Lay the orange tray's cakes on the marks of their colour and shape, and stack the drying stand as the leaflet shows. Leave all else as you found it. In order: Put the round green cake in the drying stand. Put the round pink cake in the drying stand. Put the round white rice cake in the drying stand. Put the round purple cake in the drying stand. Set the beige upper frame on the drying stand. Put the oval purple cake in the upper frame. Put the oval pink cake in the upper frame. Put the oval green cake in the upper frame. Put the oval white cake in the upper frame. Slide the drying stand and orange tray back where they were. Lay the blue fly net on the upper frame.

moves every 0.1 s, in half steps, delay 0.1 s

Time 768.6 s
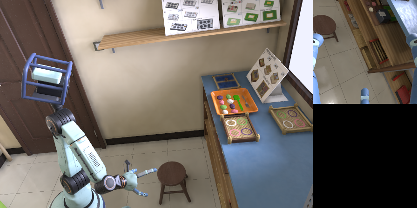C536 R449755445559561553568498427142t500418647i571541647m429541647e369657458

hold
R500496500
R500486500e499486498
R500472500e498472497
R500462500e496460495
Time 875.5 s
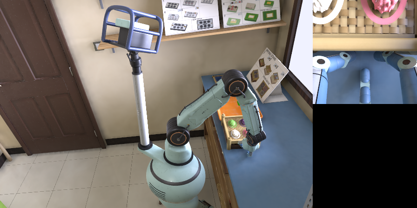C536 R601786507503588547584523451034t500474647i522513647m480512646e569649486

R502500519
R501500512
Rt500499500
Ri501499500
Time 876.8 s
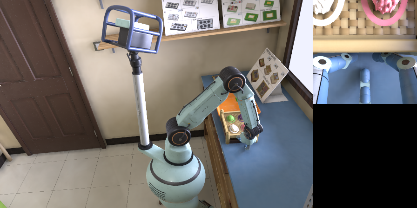C536 R601786520503589546584523451030t500477646i520512646m480512646e569649493

Ri503499501
hold
Rt500497501
R500496500t500491501i508503501m495503500
R499486486t500489501i510504501m494503500
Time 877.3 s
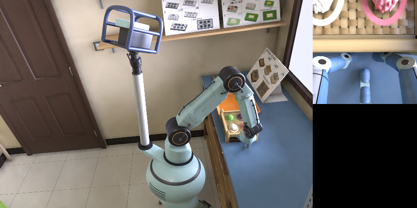C536 R602786521503588546584523451031t500477646i520511647m480512646e568649495

R499472468502500499500t500489500i510504500
R496448465512504496500t500497500i504502500
R497426470524508492500t500502499i499501499
R500414483529510488500t500504500i497500500
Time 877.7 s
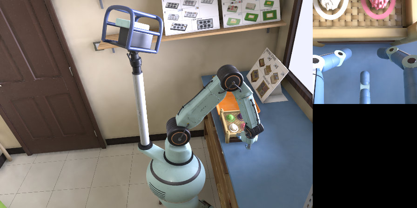C536 R601777516506585552583524450048t500466647i529515647m474515646e565645490

R504410495532510489500
R510410510532510489500
R516416521533512488500
R519422528534512489500
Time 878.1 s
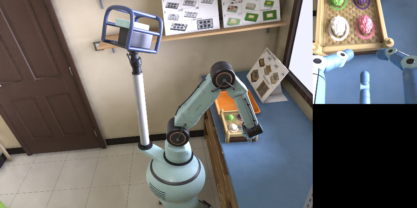C536 R603758516518571568581528449045t500470647i527515647m474515646e555636484

R521428532534510489500
R521432534533510488500
R520436537533510488500
R522434539533510488500
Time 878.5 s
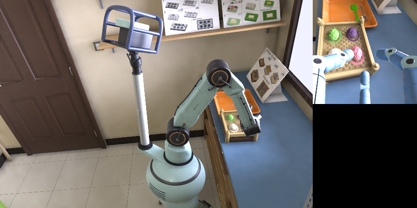C536 R608742524530551581580534450044t500470647i526515647m474515646e551633483

R523434540533512488500
R524436539533512488500
R522436539533510488500
R523434540533510488500
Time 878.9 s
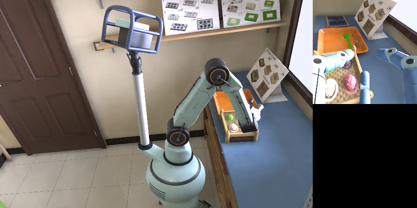C536 R613727532540528587579538452044t500470647i526515647m474515646e549632486

R523434540533512488500
R524434542535512486500
R523436540533512488500
R523436540533512488500
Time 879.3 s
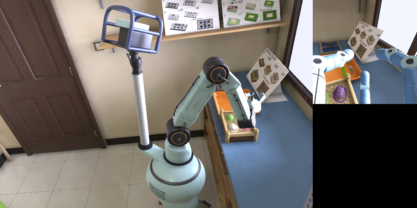C536 R618712541549502587579542455044t500470647i526515647m474515646e549632490

R521434542533510488500
R521436542533510488500
R520440540532510489500
R518450534527510490500
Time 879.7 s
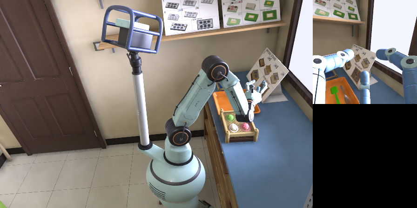C536 R624697549555478581579545459044t500470647i526515647m474515646e549633496

R514462525521508492500
R508478514512504496500
hold
hold
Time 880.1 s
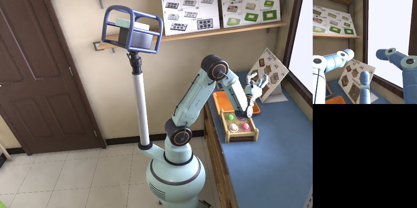C536 R626690554557466575579547461044t500470647i526515647m474515646e550635500

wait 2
B499501501
B497504503
B495507506
B493510508
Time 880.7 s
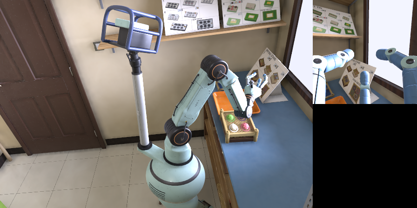C536 R625690554557466575579547461044t500470647i526515647m474515646e549635501

B491513510
B489516513
B488518515
B486521517
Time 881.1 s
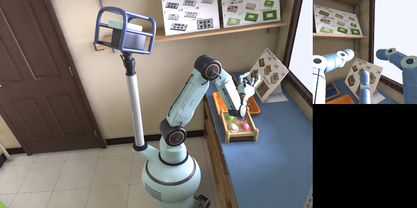C536 R615690559554466577581547464044t500470647i526515647m474515646e542635503

B484523519
B482525521
B480527523
B479529525
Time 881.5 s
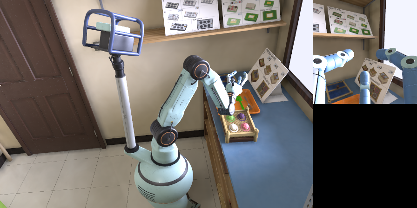C536 R598690567549466580583547469044t500470647i526515647m474515646e529635506

B477531526
B476533527
B475535529
B474536530
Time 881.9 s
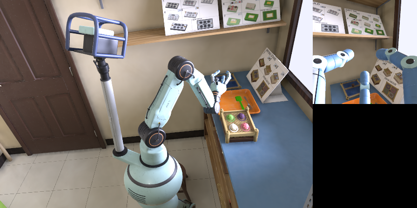C536 R574690576543466584585547476044t500470647i526515647m474515646e511635510

B473537531
B473537531
B473538532
B472539533
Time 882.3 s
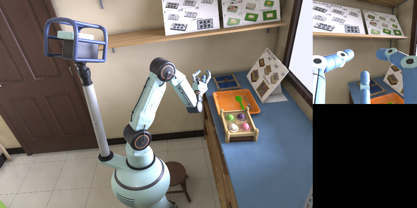C536 R545690584535466587587547484044t500470647i526515647m474515646e489635512

B472539533
B471539533
B471539533
B471539532
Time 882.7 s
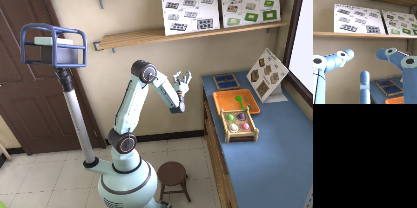C536 R515690590526466590588547492044t500470647i526515647m474515646e466635512

B472539532
B473537531
B474536530
B475535529
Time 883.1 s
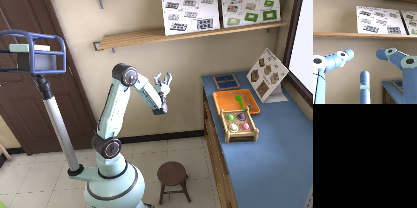C536 R484690592517466592588547501044t500470647i526515647m474515646e442635510

B476534529
B476533528
B478530525
B479529524
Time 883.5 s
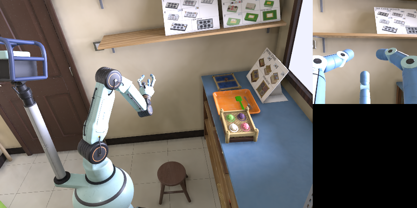C536 R457690591509466594588547508044t500470647i526515647m474515646e422635506

B481527522
B482525521
B484523519
B486520517
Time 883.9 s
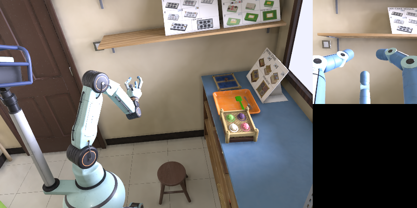C536 R436690589503466594587547514044t500470647i526515647m474515646e407635502

B488518515
B489515513
B491512510
B493509508
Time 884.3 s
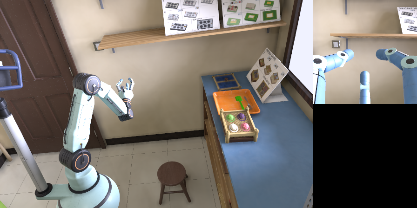C536 R422690587499466594587547518044t500470647i526515647m474515646e396635499

B495507506
B498504503
hold
hold
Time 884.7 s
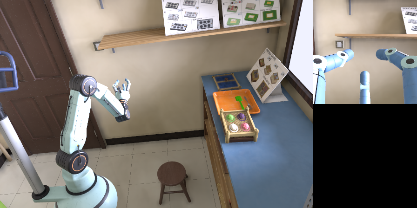C536 R418690586498466594586547519044t500470647i526515647m474515646e392635497

hold
hold
hold
hold
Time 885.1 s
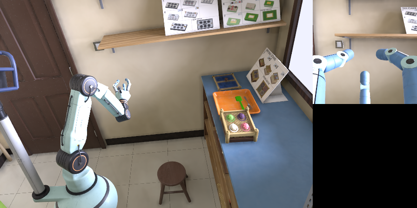C536 R418690587498466594586547519044t500470647i526515647m474515646e392635497

hold
R500504500
R499514498e499512498
R499528498e495528496
R500540497e491544492
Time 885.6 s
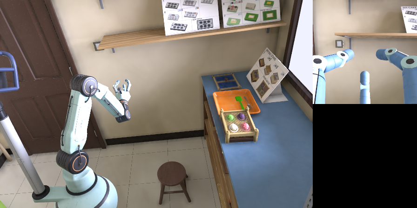C536 R418693587498466594586547519044t500470647i526515647m474515646e392635498

R500542497500500500500e491550492
R500550500e496552498
R500548503e497548500
R501542502e496544498
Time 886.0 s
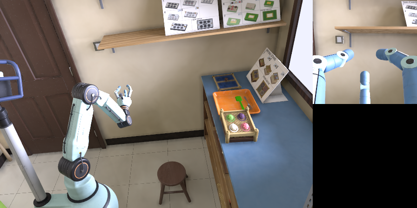C536 R418703586497467594586547519044t500470647i526515647m474515646e391646497

R500538500e496542498
R500536500e495540496
R500536500e496540498
R500538500e497540500
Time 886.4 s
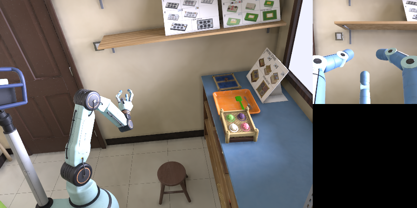C536 R418711587498466594586547519044t500470647i526515647m474515646e390656497

R501542502e500544503
R501540502e500542503
R500540500e500540503
R498538501e500538503
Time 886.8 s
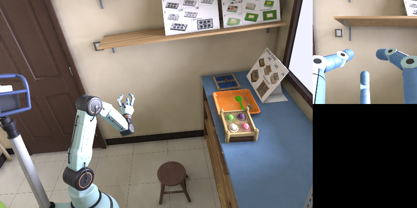C536 R419720587498466594586547519044t500470647i526515647m474515646e390665497

R498536501e500538503
R500530500e496534498
R502518499e492526493
hold
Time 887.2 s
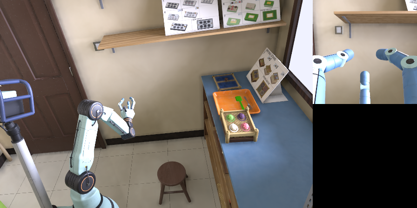C536 R418727587498466594586547519044t500470647i526515647m474515646e390672497

hold
hold
hold
hold
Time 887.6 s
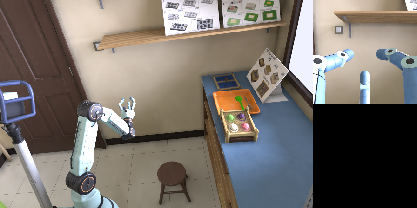C536 R419727587498466594586547519044t500470647i526515647m474515646e389673496

R515506484489498498500
R532512466475494496500
R541514454466494495500
R542516453461494494500
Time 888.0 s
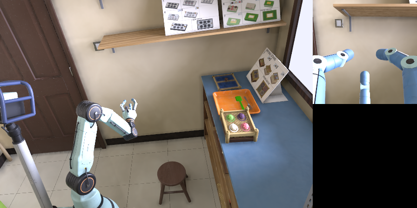C536 R423729582495478597587547516044t500470647i526515647m474515646e389671492

R542514456462492493500
R543514458464492495500
R543514458464494495500
R542514456462494496500
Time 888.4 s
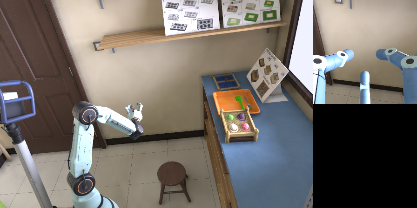C536 R432733572489505599588547508044t500470647i526515647m474515646e388666483

R542514456464494495500
R543516458464494495500
R542514459464494495500
R542514459464494495500
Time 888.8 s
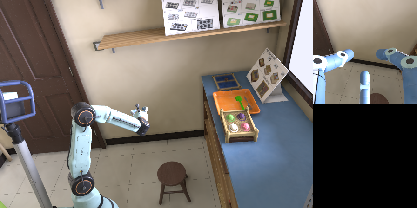C536 R441737563485531594589545500044t500470647i526515647m474515646e388664477

R543516458464492495500
R543516458464492495500
R538514461466494495500
R532512466469496496500
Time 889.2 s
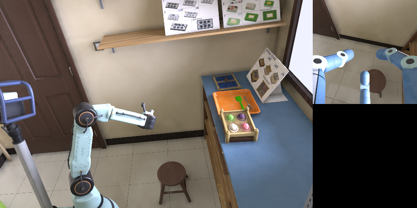C536 R450741553481555582591541493044t500470647i526515647m474515646e390664476

R518508481480498497500
R506502495
R500500500
hold
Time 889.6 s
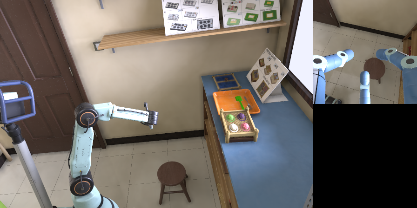C536 R453742549481564574592538490044t500470647i526515647m474515646e391664476

R502500496
R520502480498506497500
R540504457495512494500
R559506438493518490500
R569506428490522490500
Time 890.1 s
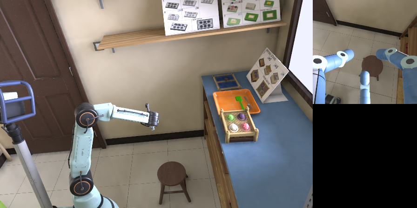C536 R458743545486566574592536485044t500470647i526515647m474515646e392664474

R574506425489524488500
R577506422489524486500
R577508422489524486500
R575506424489524488500
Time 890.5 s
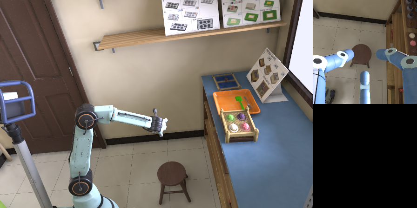C536 R474744528504571570591527468044t500470647i526515647m474515646e393663471

R575506424489524488500
R577508422488524487500
R577508422489524486500
R576506425490524487500
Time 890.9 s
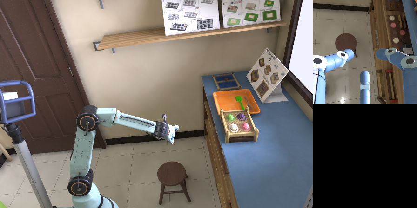C536 R491746511522575562586516451044t500470647i526515647m474515646e397664468

R576506425490526487500
R577508422488526487500
R578508421488524487500
R580506423489524486500
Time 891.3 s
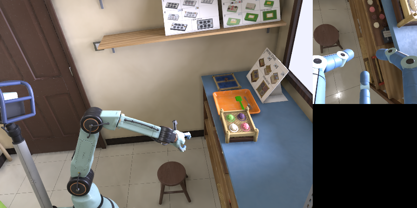C536 R507748494539577551576504436044t500470647i526515647m474515646e403666465

R578508424489526486500
R575508426490526487500
R578508424490524487500
R578508424488524487500
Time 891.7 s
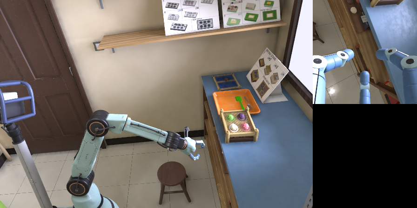C536 R525749477554576537564493423044t500470647i526515647m474515646e411669462

R578508424488524487500
R576506425489524486500
R576508425489524486500
R578508427489524486500
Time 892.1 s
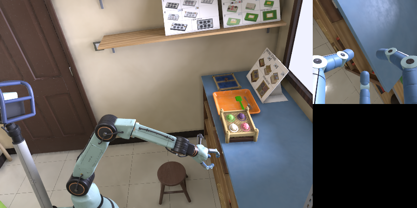C536 R542751460565573521548481415044t500470647i526515647m474515646e420674458

R578508427489526486500
R578508424490526487500
R578508424490524487500
R579508426489524486500
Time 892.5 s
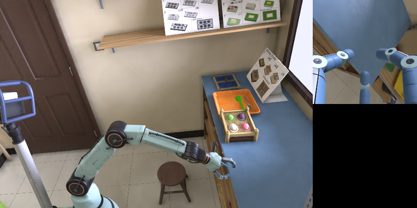C536 R559752443573568503530471409044t500470647i526515647m474515646e431683454

R574508429489524486500
R569508436490522487500
R556506448492518489500
R541504462494514492500
